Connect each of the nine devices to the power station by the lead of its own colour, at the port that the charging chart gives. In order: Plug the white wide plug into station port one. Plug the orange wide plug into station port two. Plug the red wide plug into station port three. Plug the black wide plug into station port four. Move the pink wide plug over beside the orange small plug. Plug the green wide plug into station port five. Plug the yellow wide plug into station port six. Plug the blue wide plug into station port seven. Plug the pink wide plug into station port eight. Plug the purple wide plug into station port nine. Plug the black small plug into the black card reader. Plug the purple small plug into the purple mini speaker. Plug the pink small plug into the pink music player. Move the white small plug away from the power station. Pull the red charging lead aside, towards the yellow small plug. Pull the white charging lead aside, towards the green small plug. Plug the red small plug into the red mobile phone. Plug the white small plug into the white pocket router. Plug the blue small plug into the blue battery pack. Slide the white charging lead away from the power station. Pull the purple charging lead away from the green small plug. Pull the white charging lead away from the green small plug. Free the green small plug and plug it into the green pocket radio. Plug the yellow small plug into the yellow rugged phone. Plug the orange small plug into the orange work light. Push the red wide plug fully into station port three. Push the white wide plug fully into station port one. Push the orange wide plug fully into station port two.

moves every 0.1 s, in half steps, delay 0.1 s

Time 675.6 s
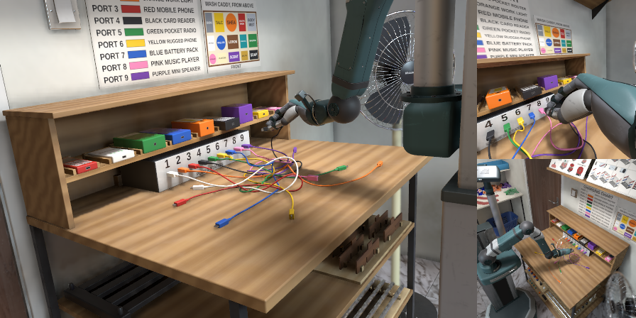C515 R518553532420553529512466593000t517538624i523551625m506556625e579457462

B516500500
B532500500
B546500501
B555500501
B558500501
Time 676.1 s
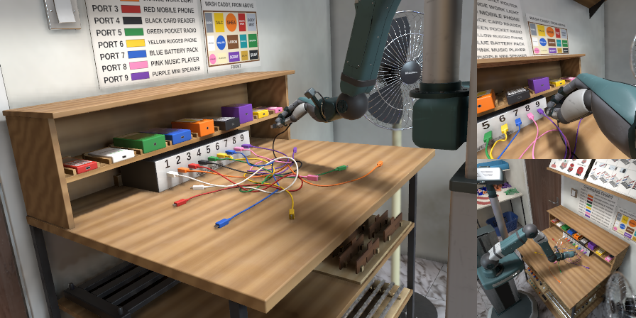C515 R528553546420553529512466593000t517538624i523551625m506556625e590457476

B556500501
B548500501
R499498498500500500500 B535500501
B519500500
R499498498
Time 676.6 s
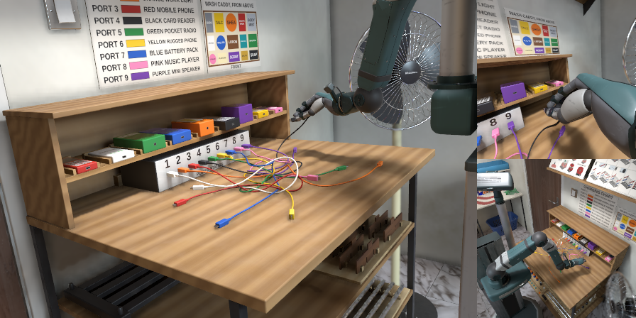C515 R541553563420553528511467594000t517538624i523551625m506556625e602457491

hold
hold
hold
R488500497490502508500
R475498492476502515500
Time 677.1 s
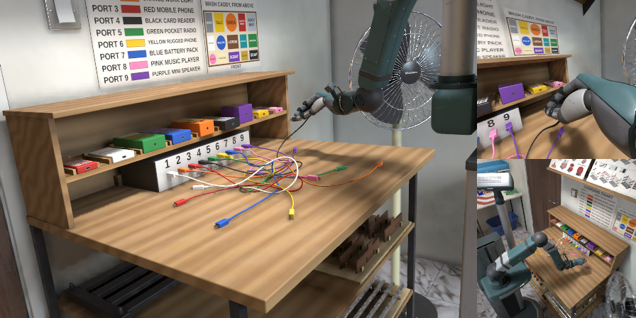C515 R541553563420553528512467594000t517538624i523551625m506556625e603457493

R460496488462504524500
R448496486452508530500t499512496m500492496
R440496484445510532500
R439496480443512532500t499513495i499498499m499491495
R439496480444516530500t499515494i499497498m499490495
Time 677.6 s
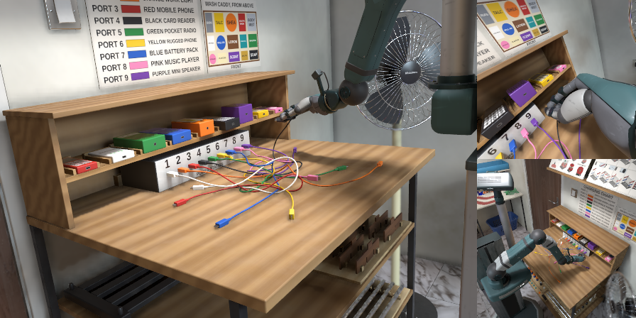C515 R526552558409538514522516596000t517539624i523551625m506556625e598455488

R440496478444518528500t499516493
R438496475443520526500i499496498
R436496475444522522500t499515494
R436494475444524520500
R436496475446526518500
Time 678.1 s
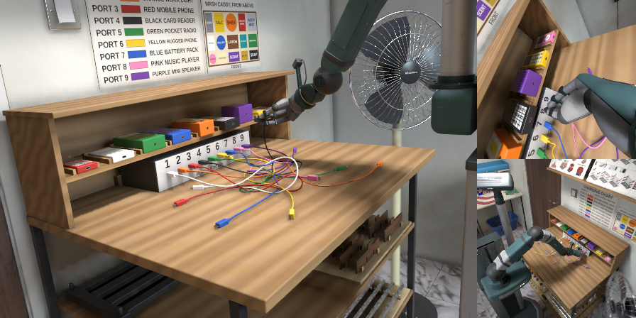C515 R509550552404524516529565570000t517539624i523551624m506555625e593454482

R440500484456522514500
R448506496470516507500
R459510507485508505500t498512496i500498500m500491496
R474510513t498510496i500499500m500492496
R488506509t498510497
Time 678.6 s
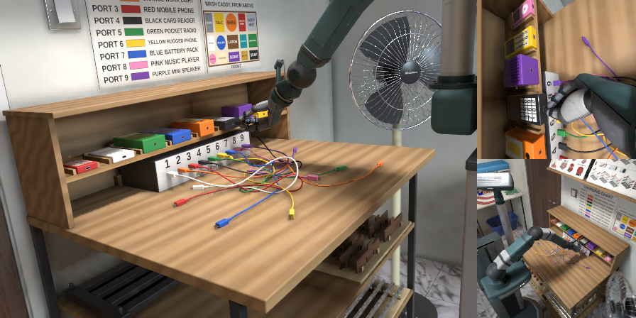C515 R498552552405522523531582549000t517539624i523551624m506556625e588458480

R497502503500500500500
R500498500t498511496
hold
hold
hold
